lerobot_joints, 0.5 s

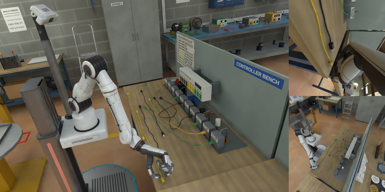R joints 50 35 129 9 -52 -48, 441 -479 33, 0 -77 -63, 100 -1 0, 8, tips 25 45 155, 25 88 157, 9 62 105, -14 57 94, -30 56 84. Torso joints 546. Base. Camera 278 -1170 912, 15 87 -47, 97 -22 -11
{"j1.pos": 49.7, "j2.pos": 35.4, "j3.pos": 129.3, "j4.pos": 9.1, "j5.pos": -51.9, "j6.pos": -48.5, "grip.pos": 6, "thumb_x.pos": 24.6, "thumb_y.pos": 45.3, "thumb_z.pos": 154.7, "index_x.pos": 25.3, "index_y.pos": 88.4, "index_z.pos": 156.7, "middle_x.pos": 8.9, "middle_y.pos": 61.6, "middle_z.pos": 105.0, "ring_x.pos": -13.8, "ring_y.pos": 57.1, "ring_z.pos": 93.6, "little_x.pos": -30.3, "little_y.pos": 55.5, "little_z.pos": 84.4, "t1.pos": 546.4, "forward.pos": 0.0, "left.pos": 0.0, "turn_left.pos": 0.0}

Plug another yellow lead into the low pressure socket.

{"j1.pos": 48.9, "j2.pos": 39.9, "j3.pos": 128.0, "j4.pos": 13.0, "j5.pos": -56.5, "j6.pos": -49.2, "grip.pos": 6, "thumb_x.pos": 24.7, "thumb_y.pos": 45.3, "thumb_z.pos": 155.1, "index_x.pos": 25.3, "index_y.pos": 88.4, "index_z.pos": 156.7, "middle_x.pos": 9.1, "middle_y.pos": 61.8, "middle_z.pos": 105.0, "ring_x.pos": -13.8, "ring_y.pos": 57.3, "ring_z.pos": 94.4, "little_x.pos": -30.0, "little_y.pos": 55.6, "little_z.pos": 84.3, "t1.pos": 546.5, "forward.pos": 0.0, "left.pos": 0.0, "turn_left.pos": 0.0}
